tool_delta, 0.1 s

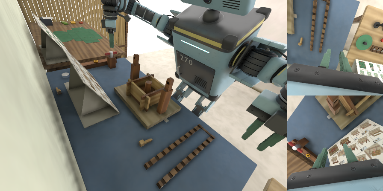R -146 269 735, 0 100 0, 15 0 -99, 48. L 314 270 178, 1 100 -1, 61 -1 -79, 26. Base. Camera 567, 7 65 76, 99 -11 0

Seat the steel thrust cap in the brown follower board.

R485488500500500518500 L500500500 B500500500
